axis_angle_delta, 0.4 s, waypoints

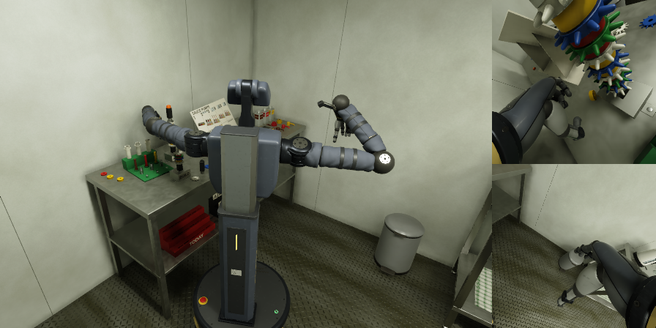R 330 -430 1085, 0 0 -100, 87 -50 0, 96, tips 15 -12 123, 21 106 124, 4 106 125, -13 107 122, -28 104 102. L 567 578 894, 3 2 -100, -59 81 0, 31, tips 16 -16 108, 16 -79 108, 6 -44 74, -10 -40 66, -22 -39 59. Base. Camera -1067 -161 1613, 88 13 -46, 15 -99 2

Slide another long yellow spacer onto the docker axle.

right position: 0.0 0.0 0.0; thumb: 0.0 0.0 0.0
left position: 0.4 -4.8 -5.2; rotation: 0.21 -0.42 -0.88 23.6; gripper: 3.1; thumb: -0.1 0.0 0.0; index: 0.0 0.0 0.0; middle: 0.0 0.0 0.0; ring: 0.0 0.0 0.0; little: 0.0 0.0 0.0
